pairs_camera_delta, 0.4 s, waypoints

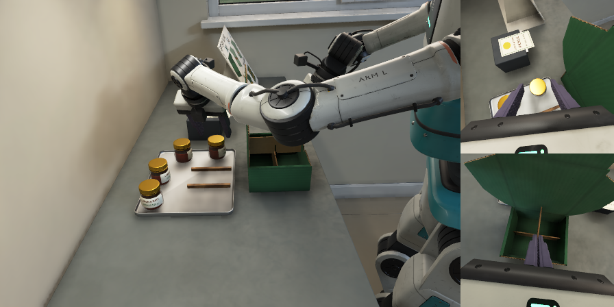R 147 -41 874, -45 76 46, 1 -51 86, 2. L -46 -64 956, 19 44 88, 96 9 -25, 72. Base. Camera 523, -5 -86 -51

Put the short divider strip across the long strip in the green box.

R: position x=+1 y=+24 z=+14 rotation rx=-0.9 ry=+0.6 rz=+0.6 grip=-2 | L: position x=+3 y=+16 z=+20 rotation rx=-0.1 ry=-0.1 rz=+0.1 | base forward=+0 left=+0 turn_left=+0.0
